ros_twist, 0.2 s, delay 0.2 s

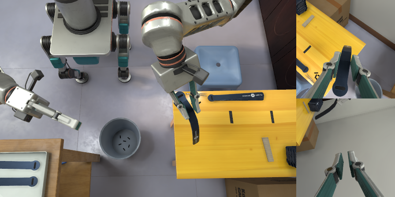R 645 119 885, 43 90 0, 0 0 100, 13. L 614 453 900, 46 34 -82, 48 -87 -9, 25. Camera 756 334 1478, -29 0 -96, 2 100 0

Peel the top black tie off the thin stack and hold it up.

right_twist: {linear: {x: 0.000, y: 0.000, z: 0.000}, angular: {x: 0.00, y: 0.00, z: 0.00}}
right_gripper: {position: 0.013}
left_twist: {linear: {x: 0.070, y: -0.202, z: 0.004}, angular: {x: 0.02, y: -0.01, z: -0.67}}
left_gripper: {position: 0.021}
